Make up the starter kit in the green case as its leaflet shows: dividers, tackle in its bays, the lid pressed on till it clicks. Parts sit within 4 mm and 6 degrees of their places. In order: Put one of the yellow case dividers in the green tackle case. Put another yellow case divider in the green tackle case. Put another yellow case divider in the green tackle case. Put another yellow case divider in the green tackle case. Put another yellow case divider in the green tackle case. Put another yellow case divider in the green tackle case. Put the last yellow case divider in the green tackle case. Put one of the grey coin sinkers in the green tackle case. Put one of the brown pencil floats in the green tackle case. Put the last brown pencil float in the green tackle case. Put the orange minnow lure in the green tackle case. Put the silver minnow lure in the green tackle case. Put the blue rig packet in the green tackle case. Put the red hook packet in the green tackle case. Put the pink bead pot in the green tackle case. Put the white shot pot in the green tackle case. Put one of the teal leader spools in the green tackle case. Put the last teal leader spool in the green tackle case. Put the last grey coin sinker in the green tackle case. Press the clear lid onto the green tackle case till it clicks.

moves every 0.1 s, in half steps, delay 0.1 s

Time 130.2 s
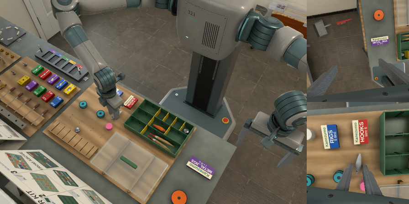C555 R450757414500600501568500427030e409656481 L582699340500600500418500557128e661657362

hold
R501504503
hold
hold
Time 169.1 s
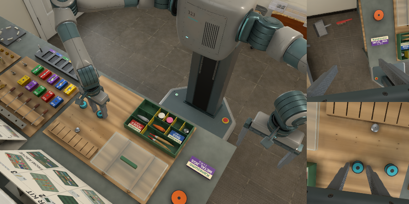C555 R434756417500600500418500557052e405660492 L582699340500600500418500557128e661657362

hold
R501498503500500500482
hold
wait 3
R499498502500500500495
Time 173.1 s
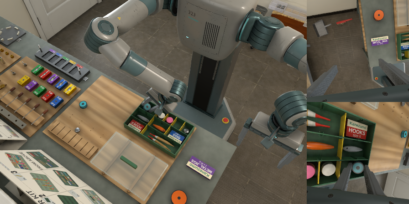C555 R488753424456585530430447548037e451651432 L583699340500600500418500557128e661657362

hold
hold
R501498503500500500510
R501498503500500500507
hold
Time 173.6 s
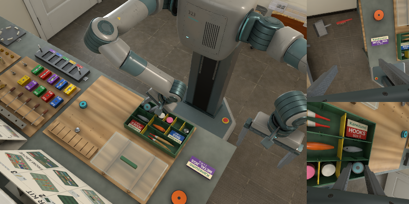C555 R488753424456585530430447548044e451651432 L583699340500600500418500557128e661657362

hold
R499496502
R499486502
R499470502
R501450503
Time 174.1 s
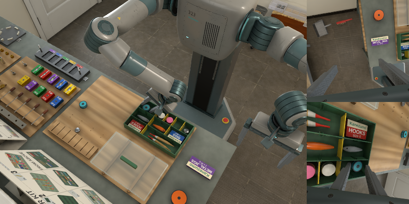C555 R488751424456585530430447548044e451650433 L583699340500600500418500557128e661657362

R495438504
R468440508498500496500
R436450510494500494500
R405468513492500487500
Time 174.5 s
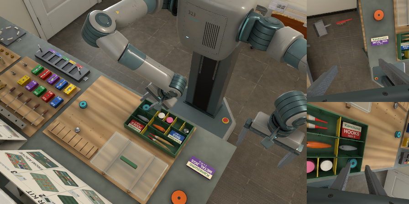C555 R486743424457585529430448548044e446643438 L583699340500600500418500557128e661657362

R387482514488500482508e386480609
R377492514486500478500e382490626
R375498515484500477500
R375502515484500477500
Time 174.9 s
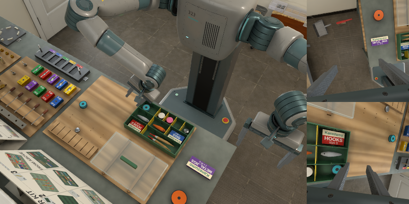C555 R467740426466591523425459552052e426640458 L582699340500600500418500557128e661657362

R376504513484500477500
R376506513484500477500
R376508513483500479500e428528644
R375512515481500478500e440532640
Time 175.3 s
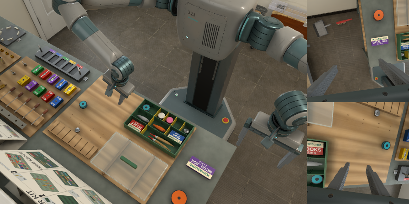C555 R447741428479597515420475555052e411644483 L583699340500600500418500557128e661657362

R376514513481500478500
R376516513484500477500
R378520512485500480500
R388528512487500484500
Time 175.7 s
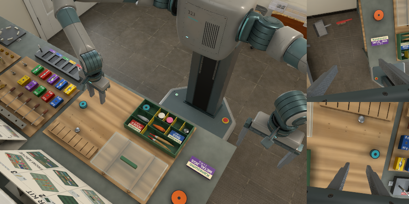C555 R424744430494600505418493556052e404651504 L582699341500600500418500557128e661657362

R407536513489500488500
R438540509
R469538506
R490526501e500508493
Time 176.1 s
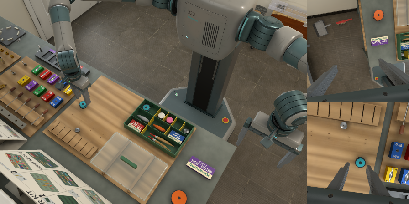C555 R411750431500600500417500556052e402657512 L582699341500600500418500557128e661657362

R499514502
hold
hold
hold
